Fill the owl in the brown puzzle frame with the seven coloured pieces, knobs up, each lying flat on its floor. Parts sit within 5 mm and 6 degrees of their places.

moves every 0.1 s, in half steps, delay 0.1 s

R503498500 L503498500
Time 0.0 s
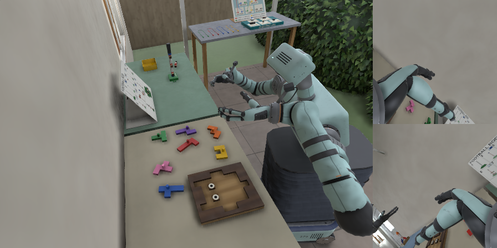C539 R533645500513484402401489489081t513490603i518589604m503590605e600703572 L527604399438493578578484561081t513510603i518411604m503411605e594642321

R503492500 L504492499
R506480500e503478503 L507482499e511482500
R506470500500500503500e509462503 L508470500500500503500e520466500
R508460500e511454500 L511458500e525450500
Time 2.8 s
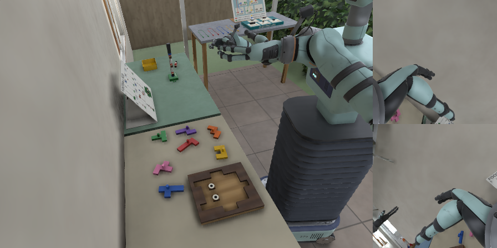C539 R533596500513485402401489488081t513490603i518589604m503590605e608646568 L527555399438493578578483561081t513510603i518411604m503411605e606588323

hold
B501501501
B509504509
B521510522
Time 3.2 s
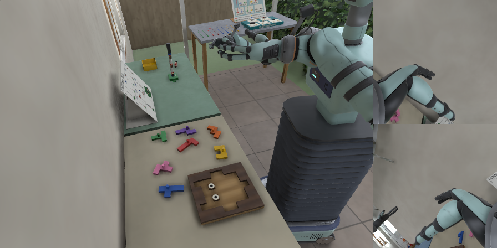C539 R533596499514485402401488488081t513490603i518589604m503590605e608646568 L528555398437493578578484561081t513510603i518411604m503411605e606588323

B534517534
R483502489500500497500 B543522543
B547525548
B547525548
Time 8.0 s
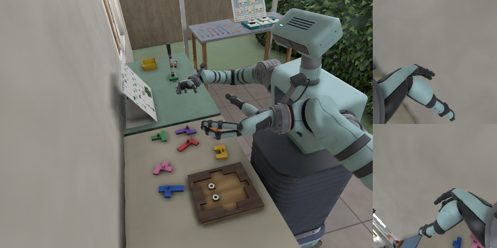C539 R488628457513496401401491488039t513504605i513575605m505536563e555663546 L511575352421492561561484578081t513510603i518411604m503411605e604608295

R483550526518534498500t500503500i500498500e527472524
R482554527520536497500t500510499i500492499m500500499e528560480
R472564531523544494500t500501500i500497500m500501500e529610448
R471568536524550493500t500503500i500495500e527606436
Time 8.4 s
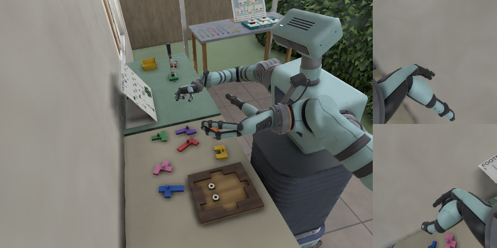C539 R484639462489509401401492510027t513511604i513567605m505536562e563661550 L511575351421492560561484578081t513510603i518411604m503411605e604608295

R475570537524552490500i500499500
R479570535523552489500t501512498i501488498m500500498
R486570534521550487500t500502500i500499500m500499500
R497570531520550483500t500507499i500494499m500499499
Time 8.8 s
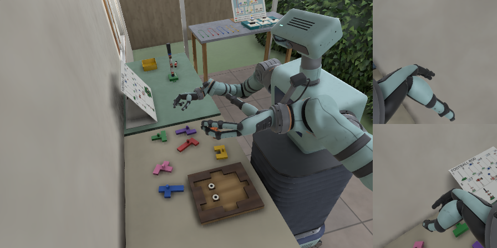C539 R477656471455527415411494546020t513516604i513560605m505537562e569681536 L511575352421492560561484578081t513510603i518411604m503411605e604608295

R507570530520550480500t499497501i499505501m500500501
R521570532517550480500
R534570534515548479500e542542423
R541568532514548477500e542532426
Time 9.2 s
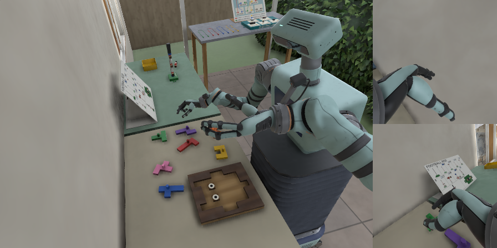C539 R478675480430547445437497578018t513518604i513560605m505537562e577694520 L511575351421492560561484578081t513510603i518411604m503411605e604608295

R543564531511546477500e541526425
R536558529507542479500e529520436
R524552527506536480500e511514455
R511544525506528483500e498506476
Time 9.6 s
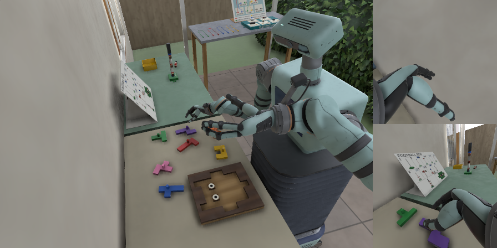C539 R486687487425559470463499593019t512517605i513561605m505537562e586700505 L511575351421492560561484578081t513510603i518411604m503411605e604608295

R502534524503520489500e490500496
R499522516501512493500e489500503
Re492500500
hold
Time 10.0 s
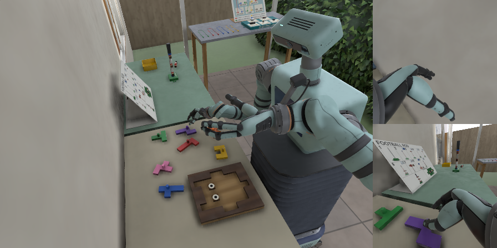C539 R487696492427566484479499598019t512517605i513561605m505537562e585700503 L511575351421492560561484578081t513510603i518411604m503411605e604608295

hold
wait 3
R503496503
hold
hold
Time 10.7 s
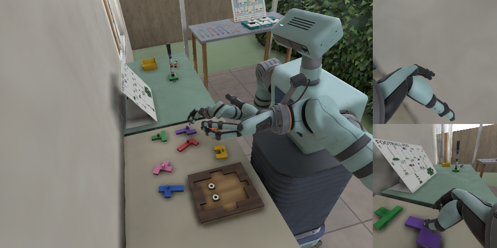C539 R487695492427567484479499598019t512517605i513561605m505537562e585700503 L511575351421492560561484578081t513510603i518411604m503411605e604608295

R493512499t500502500i500499500
R486528497499500499500t500504500i500498500
R484532499t501508499i501494499m500500499
R487532499499502501500t500502500i500499500m500499500e494498509
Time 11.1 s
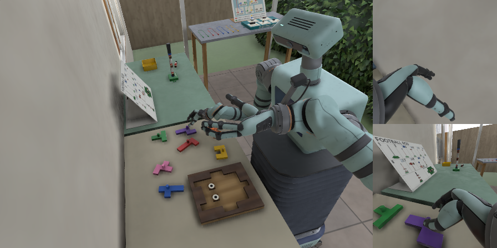C539 R485699492428567484479500598017t513519605i513560605m505537562e584700503 L511575351421492560561484578081t513510603i518411604m503411605e604608295

R493526499t500499500m500499500e497498511
R500520500m500500501
R501510501
hold
